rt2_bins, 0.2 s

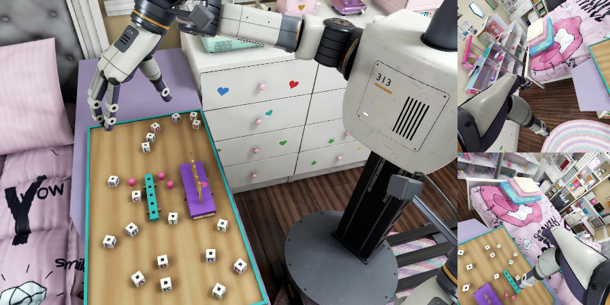R 601 -246 1173, 0 0 -100, 100 0 0, 96, tips 15 -12 123, 21 106 124, 4 106 125, -13 107 122, -28 104 102. L 575 244 1093, 0 0 -100, -100 0 0, 96, tips 15 12 123, 21 -106 124, 4 -106 125, -13 -107 122, -28 -104 102. Base. Camera 779 212 1546, -45 -53 -72, -77 64 1

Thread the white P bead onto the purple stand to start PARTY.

0 122 143 110 128 128 128 27 128 138 129 128 118 129 128 118 128 128 118 128 128 121 132 128 128 128 128 128 128 0 128 128 128 128 128 128 128 128 128 128 128 128 128 128 128 128 128 128
